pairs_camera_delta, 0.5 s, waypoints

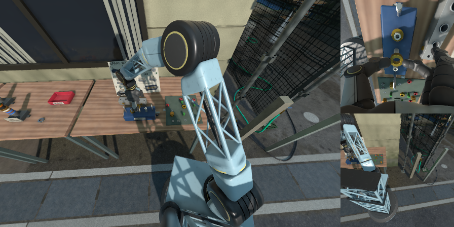R -247 -58 867, 1 58 81, -7 -81 58, 27, tips 0 -28 158, 30 95 176, 0 22 160, -30 108 171. Base. Camera 1626, 0 -57 -82

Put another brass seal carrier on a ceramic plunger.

position x=-1 y=+6 z=+7 rotation rx=+0.2 ry=-0.3 rz=+0.2 grip=-14 thumb thumb_x=+0 thumb_y=+11 thumb_z=-5 index index_x=+0 index_y=+0 index_z=+0 middle middle_x=+0 middle_y=-16 middle_z=-8 ring ring_x=+0 ring_y=+1 ring_z=+0 | base forward=+0 left=+0 turn_left=+0.0
